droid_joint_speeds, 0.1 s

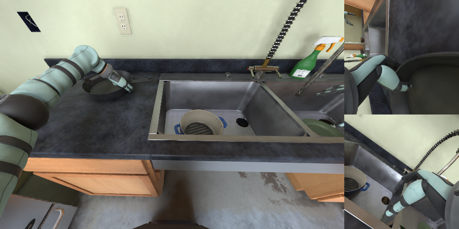R joints 89 132 -79 117 136 -34 7, 456 -451 1055, 30 26 -92, 95 0 31, 81, tips 12 -10 103, 18 89 104, 3 89 105. L joints 93 50 -64 39 142 -89 -88, 720 263 941, 53 3 -85, 29 93 21, 31, tips 13 -17 104, 18 -61 105, 4 -60 105. Torso joints 169. Camera 200 1 1285, 70 2 -72, 2 -100 -1

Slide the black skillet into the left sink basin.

[0.00, -0.01, 0.00, -0.01, 0.00, 0.00, 0.00, 0.00, 0.000, 0.000, 0.000, 0.000, 0.000, 0.000, 0.000, 0.000, 0.000, 0.00, -0.02, 0.00, -0.03, 0.00, -0.01, -0.01, 0.72, 0.000, -0.011, 0.000, 0.000, 0.016, 0.000, 0.000, 0.015, 0.000, 0.000]
